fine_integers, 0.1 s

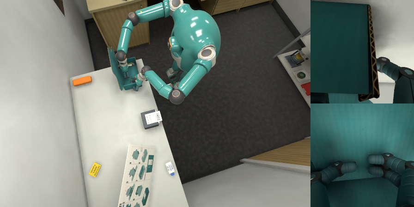R 555 -49 -1, 5 7 -100, 14 99 7, 17, tips 0 -17 125, 12 17 128, -12 17 129. L 545 97 31, 53 -8 -84, 15 99 0, 12, tips 0 12 126, 12 -17 129, -12 -16 128. Base. Camera 552 619 1145, -10 -27 -96, -92 39 -1
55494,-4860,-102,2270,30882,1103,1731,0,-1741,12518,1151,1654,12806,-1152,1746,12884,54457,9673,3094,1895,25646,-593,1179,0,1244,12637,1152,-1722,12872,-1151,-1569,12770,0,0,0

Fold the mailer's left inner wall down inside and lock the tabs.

55407,-4783,-1302,2267,30931,1124,2168,0,-1999,12961,1151,1916,13047,-1151,1856,13010,54532,9892,2701,1935,25716,-547,0,0,-81,11753,1151,-854,12483,-1151,-272,12287,0,-2,0
